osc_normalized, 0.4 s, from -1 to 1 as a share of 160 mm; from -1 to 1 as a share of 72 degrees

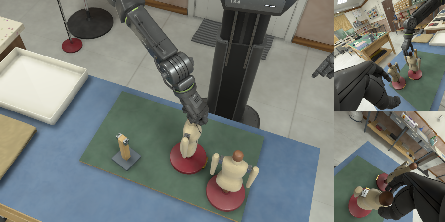R 533 -139 293, -9 -21 -97, 37 90 -23, 36, tips 13 15 105, 20 63 105, 6 64 105, -8 33 54, -18 33 49. L 433 188 464, -18 -26 -95, -82 57 0, 24, tips 12 -14 104, 13 -64 106, 5 -37 62, -8 -34 56, -18 -33 50. Base. Camera 1134 -91 1149, -57 -12 -81, -20 98 0

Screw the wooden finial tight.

[-0.011, -0.001, 0.000, 0.003, 0.003, 0.648, 0.11, 0.000, 0.000, 0.000, 0.000, 0.000, 0.000, 0.000, 0.000, 0.000, 0.000, 0.001, 0.009, 0.000, 0.000, 0.000, 0.000, 0.000, 0.000, 0.000, 0.000, 0.000, 0.39, 0.000, 0.000, 0.000, 0.000, 0.000, 0.000, 0.000, 0.000, 0.000, 0.000, 0.000, 0.000, 0.000, 0.000, 0.000, 0.000, 0.000, 0.000]
